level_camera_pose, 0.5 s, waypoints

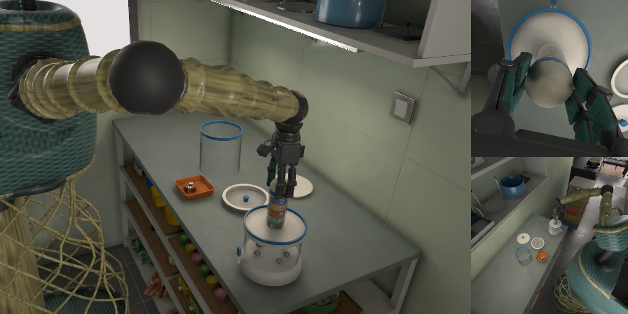R 162 604 986, 0 100 -1, -24 1 97, 55. Base. Camera 884, 3 47 88, 100 -7 0
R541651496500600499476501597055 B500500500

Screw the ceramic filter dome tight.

R541651497500600500538500592046
